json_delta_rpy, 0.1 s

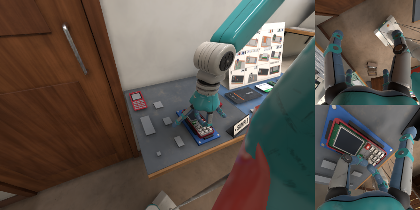R 207 -342 846, -13 3 -99, -83 55 13, 2, tips 0 -8 111, 91 0 113, 0 8 111, -94 0 111. L 452 199 1199, 0 0 -100, 0 -100 0, 126, tips 0 73 123, 73 0 123, 0 -73 123, -73 0 123. Base. Head -45 43. Camera 135 -59 1162, 52 -52 -68, -71 -71 0

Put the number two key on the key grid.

{"right": {"position": {"x": 0.0, "y": -2.2, "z": -1.5}, "rotation": {"roll": 0.1, "pitch": -0.1, "yaw": 1.9}, "grip": 0.01}}
